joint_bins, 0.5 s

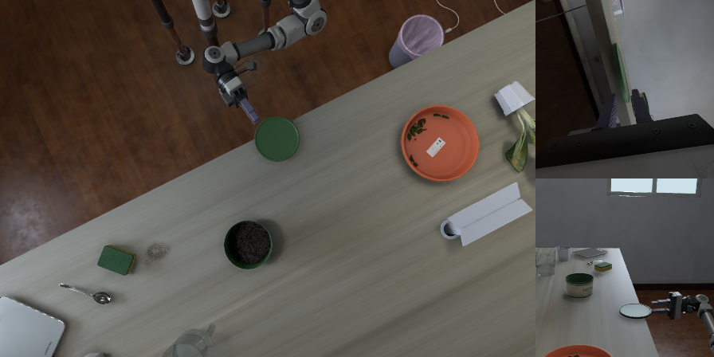R joints -29 29 134 130 71 -96 17, 455 -346 715, 94 -33 0, 0 1 100, 26. Torso joints 484. Camera 647 -547 1750, -5 7 -100, 81 58 0

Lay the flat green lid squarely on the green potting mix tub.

122 139 133 134 123 126 123 60 128
